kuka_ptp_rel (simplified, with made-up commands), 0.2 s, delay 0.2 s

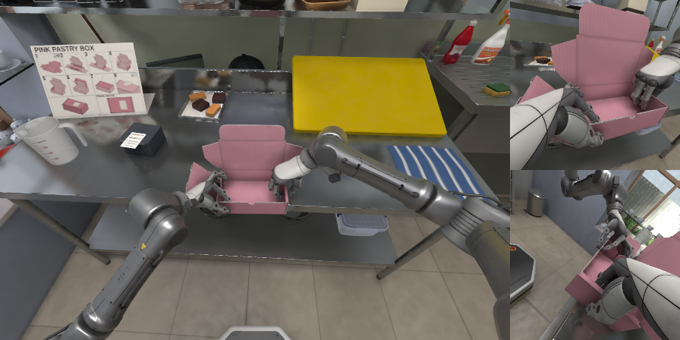R joints 41 42 -48 109 79 -68 -36, 549 -93 879, 2 0 -100, -8 100 -1, 7, tips 16 38 134, 25 61 135, 6 60 134, -11 47 59. L joints 2 23 -27 129 26 -66 52, 498 88 888, -3 -64 -77, -100 4 1, 47, tips 17 -40 136, 24 -56 134, 16 -149 106, -13 -146 105. Torso joints 780. Base. Head 0 49. Camera 130 0 1476, 66 0 -75, 0 -100 0

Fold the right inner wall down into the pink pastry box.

R: PTP_REL {A1 -0.02, A2 0.02, A3 -0.01, A4 0.09, A5 -0.06, A6 0.01, A7 0.07}
R: GRIP(0.0)
R: SET_thumb({thumb_x 0.0, thumb_y 1.0, thumb_z -0.5})
L: PTP_REL {A1 1.27, A2 0.69, A3 0.43, A4 2.46, A5 0.32, A6 -2.93, A7 1.41}
L: GRIP(49.7)
L: SET_thumb({thumb_x -0.4, thumb_y 2.2, thumb_z -0.8})
L: SET_index({index_x 0.0, index_y -2.8, index_z 0.0})
